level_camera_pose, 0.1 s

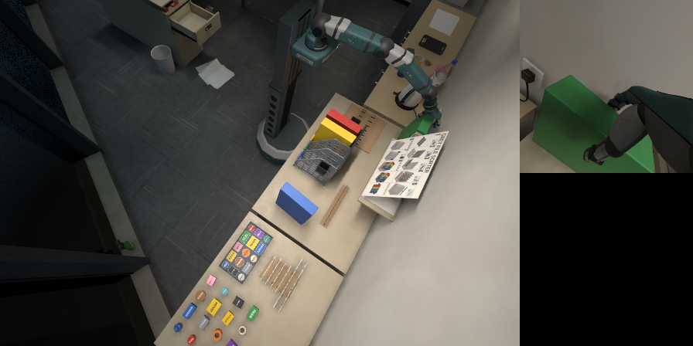R 1054 1221 832, 4 100 6, 82 0 -57, 80, tips 15 -1 124, 21 94 125, 4 95 125. Base. Camera 2286, 3 93 36, 100 -3 0
R763805458504600506582500443080t500500500i500500500m500500500 B500500500

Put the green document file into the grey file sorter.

R763806458504600506582500443080
